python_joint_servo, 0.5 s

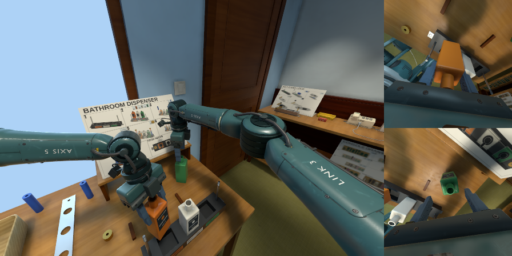R joints 97 -3 -101 40 -77 88 -34, 593 -8 181, 1 -1 -100, 97 -24 1, 78. L joints 106 37 -106 118 -69 68 -52, 348 69 174, -16 -22 -96, 80 -60 1, 52. Torso joints 389. Base. Camera 120 -10 547, 88 -9 -46, -11 -99 0
right.servo_j([1.690, -0.051, -1.771, 0.705, -1.349, 1.532, -0.588])
right.gripper.move(0.078)
left.servo_j([1.843, 0.646, -1.845, 2.054, -1.208, 1.196, -0.911])
left.gripper.move(0.052)
torso.move(0.389)
base.move(0.000, 0.000, 0.000)

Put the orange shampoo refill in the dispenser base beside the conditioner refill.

right.servo_j([1.692, -0.050, -1.770, 0.707, -1.348, 1.533, -0.587])
left.servo_j([1.815, 0.538, -1.822, 2.018, -1.176, 1.253, -1.189])
left.gripper.move(0.042)
